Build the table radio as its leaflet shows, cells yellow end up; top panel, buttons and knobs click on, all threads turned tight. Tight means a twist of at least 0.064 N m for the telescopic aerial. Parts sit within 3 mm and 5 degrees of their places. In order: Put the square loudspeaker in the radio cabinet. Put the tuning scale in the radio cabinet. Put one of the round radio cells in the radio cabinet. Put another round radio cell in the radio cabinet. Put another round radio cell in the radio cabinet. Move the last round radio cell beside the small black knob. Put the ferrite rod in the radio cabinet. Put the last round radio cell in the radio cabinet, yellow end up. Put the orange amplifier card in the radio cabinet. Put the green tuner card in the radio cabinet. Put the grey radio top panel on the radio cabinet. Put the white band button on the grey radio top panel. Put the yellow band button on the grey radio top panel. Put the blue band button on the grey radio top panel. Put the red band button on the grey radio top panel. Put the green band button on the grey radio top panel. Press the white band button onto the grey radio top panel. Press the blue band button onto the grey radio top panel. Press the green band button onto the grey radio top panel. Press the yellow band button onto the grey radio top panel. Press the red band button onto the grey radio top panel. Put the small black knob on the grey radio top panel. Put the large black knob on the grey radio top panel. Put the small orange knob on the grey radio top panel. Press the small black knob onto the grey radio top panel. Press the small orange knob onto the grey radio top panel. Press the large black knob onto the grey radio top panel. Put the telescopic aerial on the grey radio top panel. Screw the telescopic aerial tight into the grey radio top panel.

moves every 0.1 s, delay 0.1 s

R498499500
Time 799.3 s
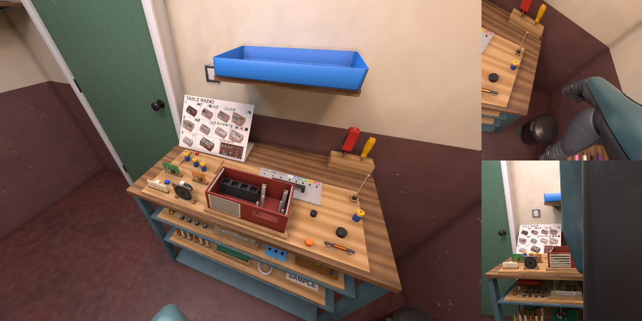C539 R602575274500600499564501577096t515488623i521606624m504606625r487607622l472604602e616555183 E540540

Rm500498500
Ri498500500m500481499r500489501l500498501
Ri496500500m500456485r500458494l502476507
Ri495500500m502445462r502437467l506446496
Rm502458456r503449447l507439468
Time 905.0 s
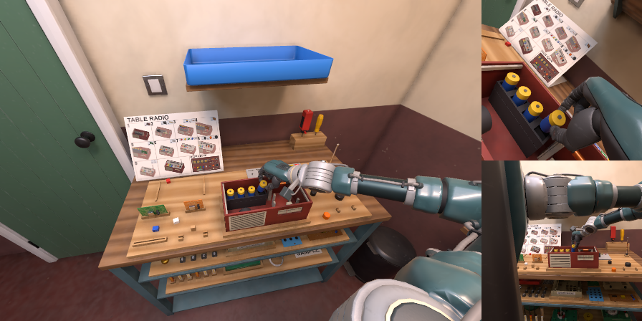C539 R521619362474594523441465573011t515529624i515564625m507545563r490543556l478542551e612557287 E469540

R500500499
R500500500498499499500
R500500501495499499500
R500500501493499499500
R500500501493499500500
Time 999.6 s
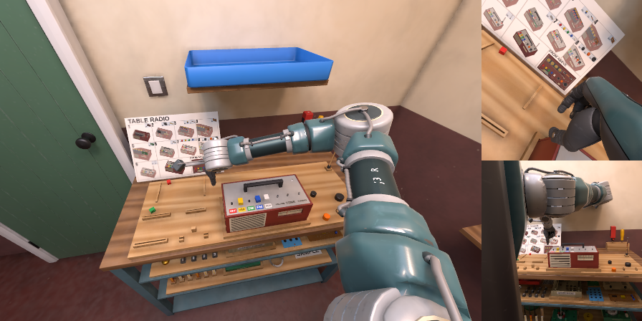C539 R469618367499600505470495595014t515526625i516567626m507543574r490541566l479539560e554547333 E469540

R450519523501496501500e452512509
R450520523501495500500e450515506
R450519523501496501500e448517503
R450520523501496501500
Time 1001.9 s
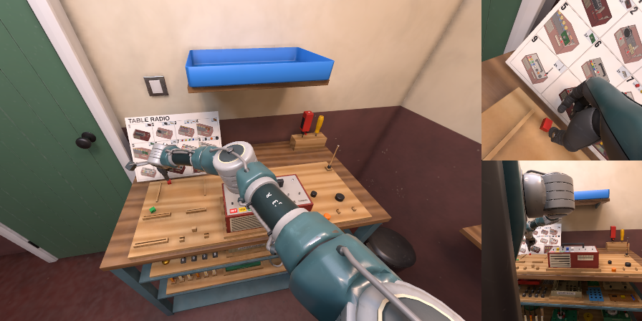C539 R417640392497600506458493590014t515526625i516567626m507543574r490541566l479539560e499569327 E469540

R500508498
R500517499500499500500
R499521499i499501500
R500520499
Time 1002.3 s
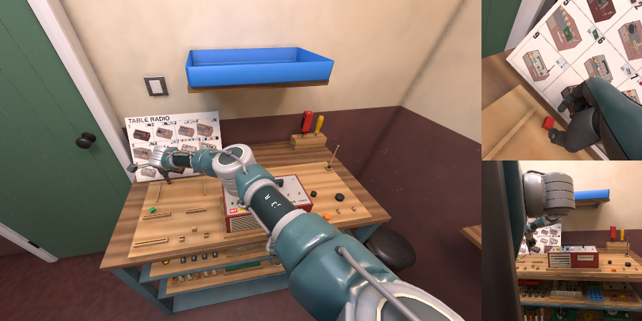C539 R417644392497600506457494590017t515524625i516569626m507543574r490541566l479539560e497573325 E469540

R500513498
R501507498
hold
hold
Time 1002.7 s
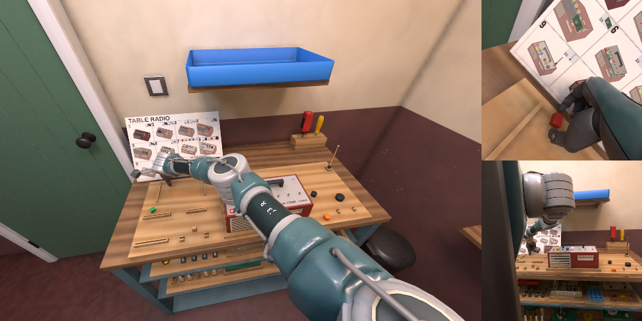C539 R417649392497600506457493590017t515524625i515569626m507543574r490541566l479539560e496575324 E469540

Rt500504500i500497500
Rt499506500i500494500
hold
Rt500506500i501494500
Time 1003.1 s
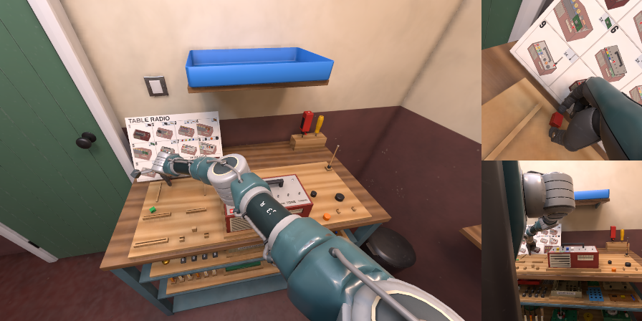C539 R417649392497600506457494590011t515528625i515565626m507543574r490541566l479539560e496575324 E469540

Rt500505500i501494500
Rt500506500i500494500
Rt500503499i500497499
Rt501508497i501493497m500500498r500500499l500500499
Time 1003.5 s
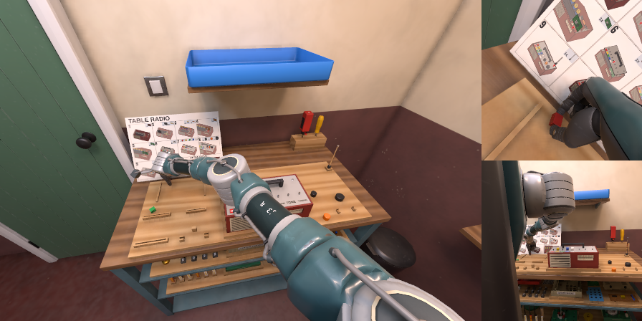C539 R417649392497600506457494590008t515530625i515561626m507543574r490541566l479539560e496575324 E469540

Rt501512496i502489496m500500497r500500497l501500497
Rt501513496
R500498498m500500497r500500497e496497499
R502488497m500500497r500500497l501500497
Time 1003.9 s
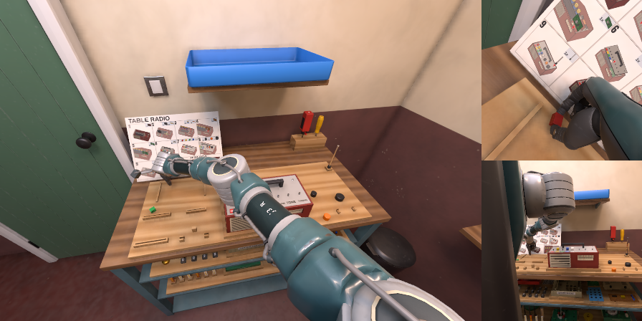C539 R417649392497600505457494590006t515531624i516561625m507544571r490540563l479539557e495575324 E469540

R506476494500501500500m500500497
R517469488500502500500m500500497r500500497
R527468481500503500500i501489496m500500497r500500497l500500498
R535470475500503500500
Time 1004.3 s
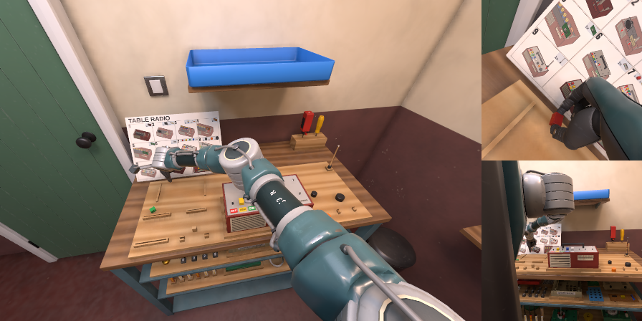C539 R423639388497600506459493591006t515531624i515561625m507544568r491540559l479539554e508564331 E469540

R539473471500504500500i502489496m500500497r499501498l500501498e548472514
R542475470500504499500
R542475470499504499500m500500497r499501499l500501499
R542476470499505499500e545479502
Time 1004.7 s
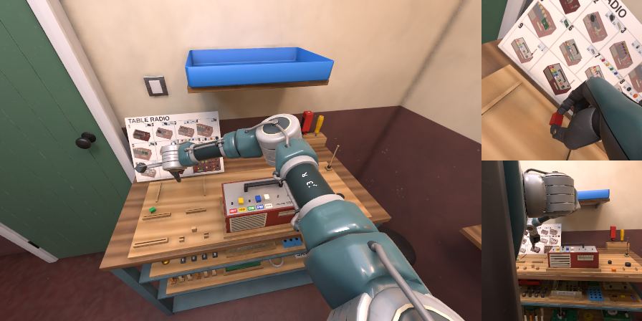C539 R440628377497600507464493593006t515531624i516561625m507544564r490541557l479540552e528554336 E469540

R541476470499505500500m500501498r500501499l500501499
R542475470499505499500
R542475471499505499500
R542475471500505499500r500501499l500501499e541485492
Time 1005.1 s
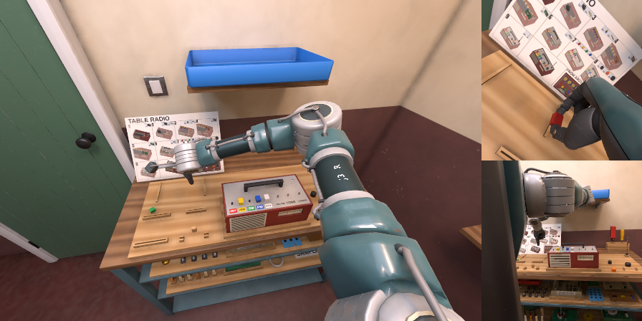C539 R457618365497600506471493596007t515531624i516561625m507545563r490542557l478541551e546547335 E469540

R541476471500505500500e540486490
R541475470499505500500
R542476470499505499500
R543480470499504499500
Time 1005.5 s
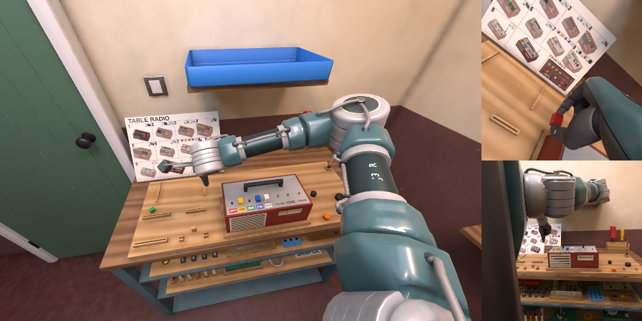C539 R475608354497600507478493597007t515531624i516561625m507545563r490543556l478542551e563542330 E469540

R543485470500504499500e542499482
R539501473500504499500e535505484
R532520477499503499500e527512487
R520530485499502499500
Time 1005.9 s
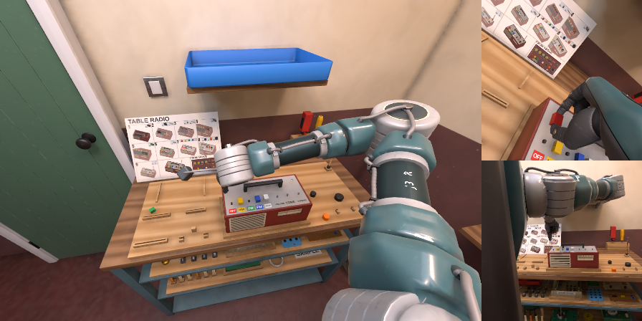C539 R490608343498600507483493598007t515531624i516561625m507545563r490543556l478542551e577545324 E469540

R508528493
R501519497500501499500
R500510499
R500503499
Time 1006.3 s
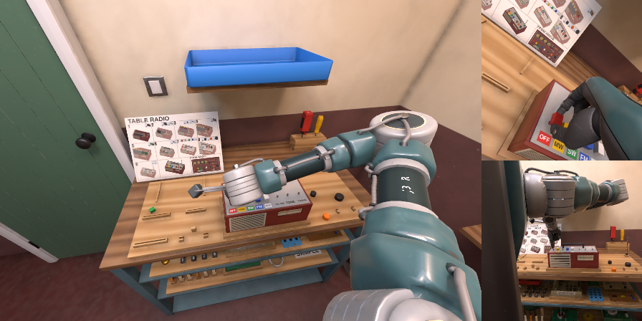C539 R493616342499600507485493599007t515531624i516561625m507545563r490543556l478542551e577548324 E469540

hold
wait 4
R499499499
R498499499
hold
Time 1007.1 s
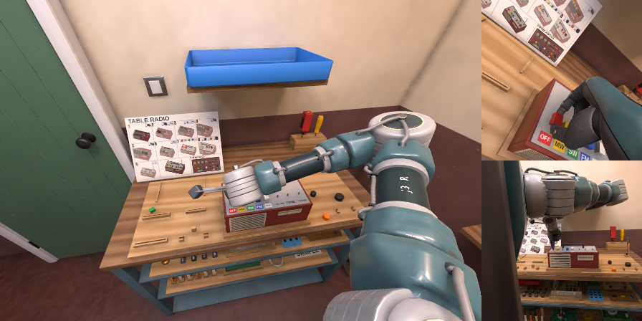C539 R493617342499600506485493599007t515531624i516561625m507545563r490543556l478542551e577548325 E469540

hold
hold
R500500498500502500500
R500500498499504499500
R500501499
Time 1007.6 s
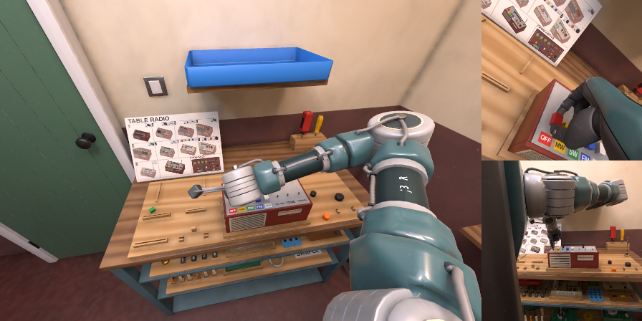C539 R493617342499600506486494599007t515531624i516561625m507545563r490543556l478542551e576548325 E469540

R500502499
R500504499
R500504498
R500504498
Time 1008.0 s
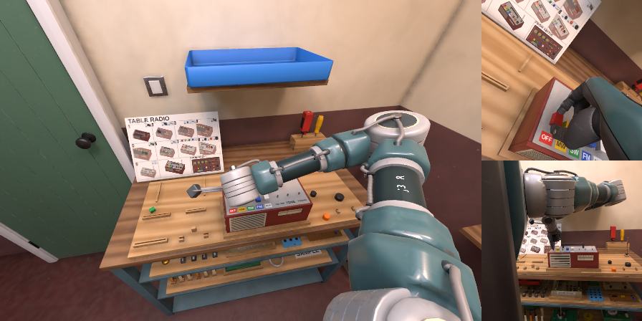C539 R493618342500600505488495599007t515531624i516561625m507545563r490543556l478542551e575549326 E469540

R500504498
hold
hold
hold
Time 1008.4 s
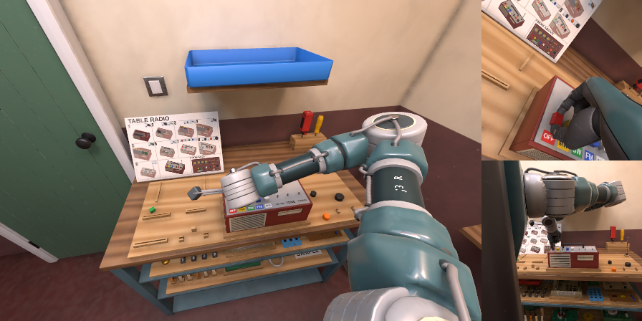C539 R493619342500600506488494599007t515531624i516561625m507545563r490543556l478542551e575549326 E469540

Rt502509498i501491498
Rt500503499i500497499
Rt500499500i500501500
Rt499498500
